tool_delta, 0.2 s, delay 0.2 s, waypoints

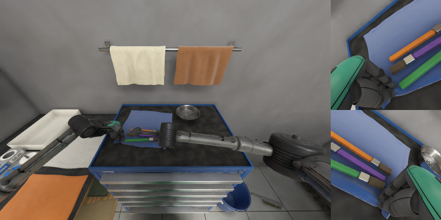R -17 452 323, -9 100 2, 8 -1 100, 0, tips 14 39 126, 19 50 125, 4 50 125, -12 47 122, -28 49 110. L -226 452 351, 9 100 -1, -9 0 -100, 0, tips 17 -39 125, 24 -52 126, 5 -51 125, -12 -46 122, -27 -49 109. Base. Head 0 36. Camera 579, 0 61 79, 100 0 0

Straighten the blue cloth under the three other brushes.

R501504491500500500500t503526489i501486495m501495498r500501500l500501500 L502497490501500501501t500476490i496514494m500505498r500499500l500500500 B499500500 E499500
